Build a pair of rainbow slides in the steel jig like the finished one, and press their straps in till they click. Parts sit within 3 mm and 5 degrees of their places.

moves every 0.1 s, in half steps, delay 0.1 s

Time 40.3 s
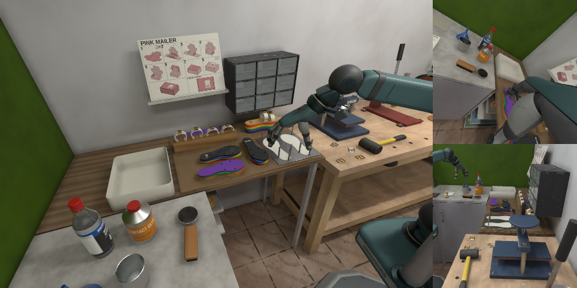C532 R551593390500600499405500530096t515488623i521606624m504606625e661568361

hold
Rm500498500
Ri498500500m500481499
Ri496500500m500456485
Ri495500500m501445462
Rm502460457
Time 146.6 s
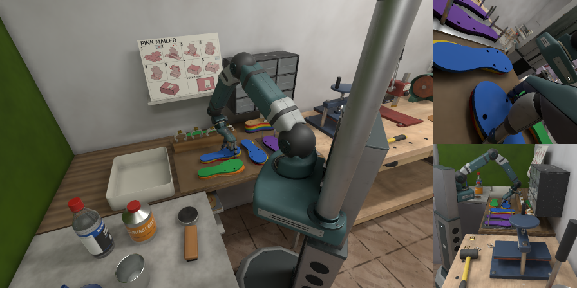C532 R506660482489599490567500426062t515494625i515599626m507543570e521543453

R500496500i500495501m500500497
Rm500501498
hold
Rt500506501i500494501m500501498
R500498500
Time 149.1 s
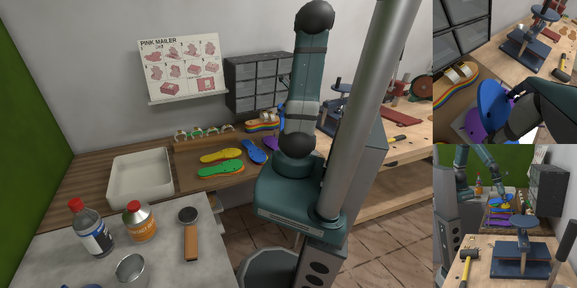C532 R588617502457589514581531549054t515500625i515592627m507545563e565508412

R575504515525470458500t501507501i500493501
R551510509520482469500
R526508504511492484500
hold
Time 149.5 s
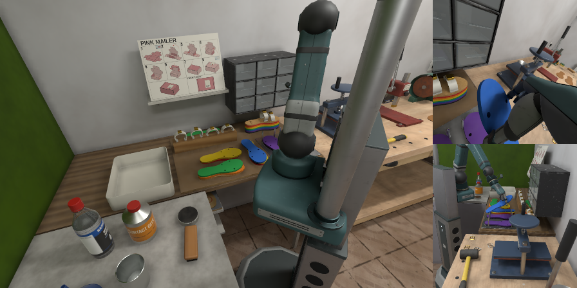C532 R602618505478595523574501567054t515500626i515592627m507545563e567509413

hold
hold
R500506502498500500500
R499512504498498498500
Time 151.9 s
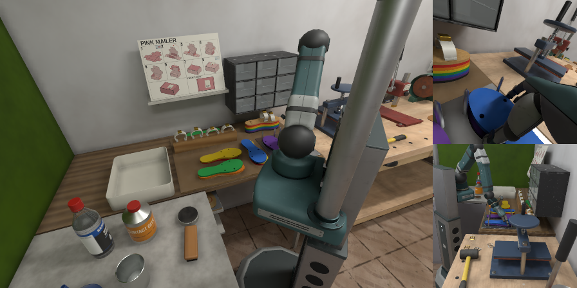C532 R600658509476593529577500564055t517498626i516593627m507545563e581528445

hold
Ri499502500
hold
hold
hold
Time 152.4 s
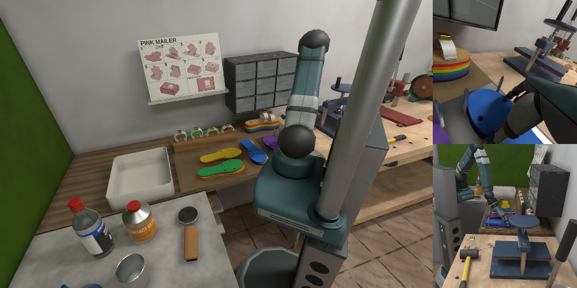C532 R600658509476593528577500564061t516495625i515597626m507545563e581528445

hold
hold
hold
Rt500501500
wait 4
Ri501500500
hold
Rt501501501
hold
hold
Rt500502500
Ri500501499
hold
Rt500502500
hold
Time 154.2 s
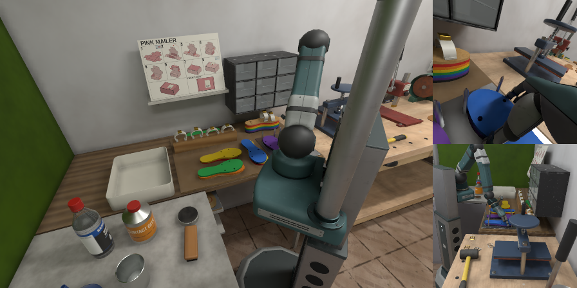C532 R600658509476593528577500564060t516496625i516596627m507545563e581528445

Rt500503500
hold
Rt500504501i499502499
Ri499503498
Ri499503498
Rt500504500i500504498
Ri500504498
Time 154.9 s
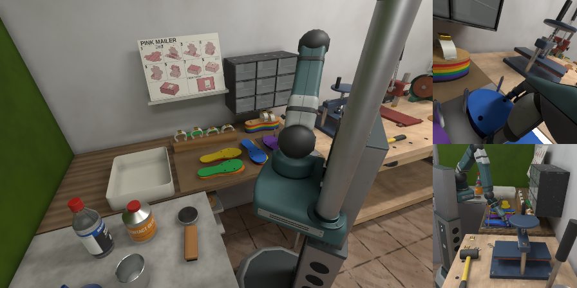C532 R600658509476593528577500564059t516497625i515596626m507545563e581528445

Ri500505498
Ri500505498
Ri500505498
Ri500505498
Ri500505498
hold
Ri500504498
Ri500504498
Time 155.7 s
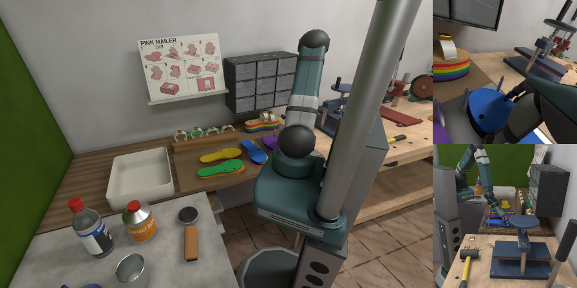C532 R600658509476593528577500564059t517498625i515600626m507545563e580528445

Ri500504498
Ri500504498
Rt499502501
Ri501504498
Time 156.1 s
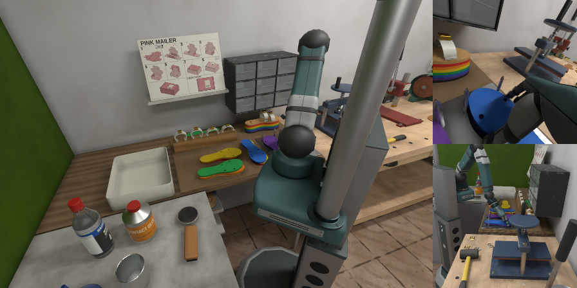C532 R600658509476593528577500564059t517499625i515600625m507545563e581528445

Rt499502500i501504498
Ri500504498
Ri500504498
Ri500504498
Ri500504498
Ri500504498
hold
Ri500503498
Ri500503498
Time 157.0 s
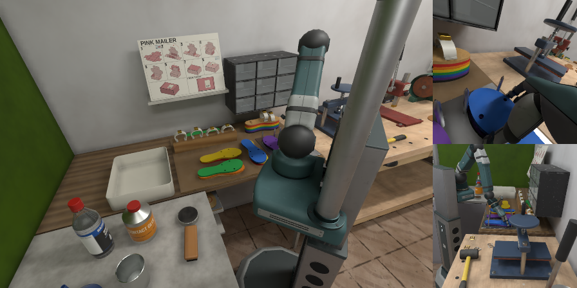C532 R600658509476593528577500564059t516499625i515600625m507545563e581528445

Ri500503498
Ri500503498
Ri500503498
Ri500503498
Ri500504498
Ri500504498
hold
Ri500503498
Ri500503498
Ri500503498
Ri500503498
Ri500503498
Ri500503498
Ri500503498
Ri500503498
Ri500504498
Ri500504498
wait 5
Ri499503498
hold
Ri500503498
Ri500503498
hold
Ri501503498
Ri501503498
Ri501503498
Ri500503498
Ri500503498
Ri500503498
Ri500503498
Ri500503498
Ri500503498
Rt498487498i500507498m500496509
Rt498485497i500508497
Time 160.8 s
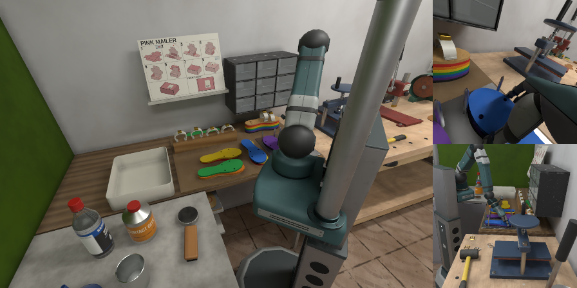C532 R600658509476593528577500564061t516496625i515601625m507544565e581528445

Rt499489497i500506498m500499508
Rt500499499m500502504
Rt500502501i500502500
Rt500502501
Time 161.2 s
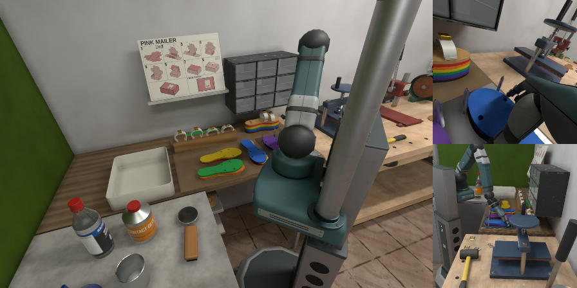C532 R600658509476593528577500564073t515487622i515606624m507543574e581528445

hold
hold
hold
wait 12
R500484500
